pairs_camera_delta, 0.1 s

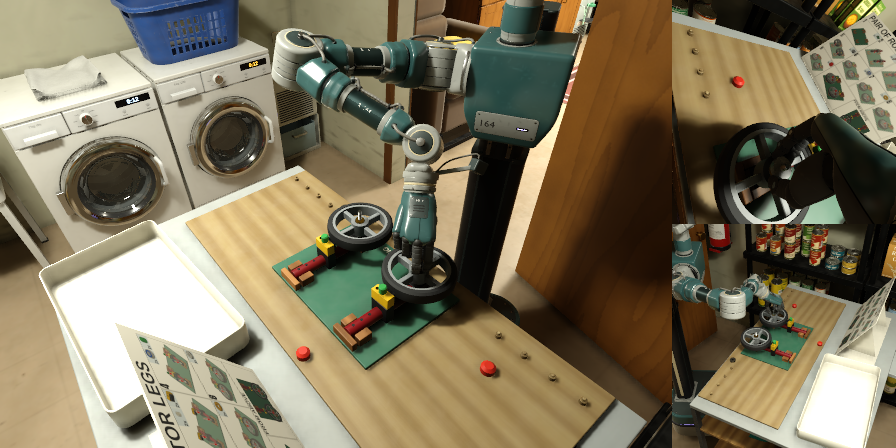R 166 72 841, 5 77 64, -19 64 -75, 18, tips 16 29 124, 24 61 126, 6 64 125, -10 42 56, -22 42 51. Base. Camera 703, -5 -77 -64

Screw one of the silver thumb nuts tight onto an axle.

position x=-1 y=+0 z=+0 rotation rx=+0.5 ry=+8.3 rz=+7.5 grip=-15 thumb thumb_x=+1 thumb_y=+17 thumb_z=-5 index index_x=-2 index_y=-10 index_z=-4 middle middle_x=+0 middle_y=-8 middle_z=-3 ring ring_x=+0 ring_y=+0 ring_z=+0 little little_x=+1 little_y=+0 little_z=+0 | base forward=+0 left=+0 turn_left=+0.0
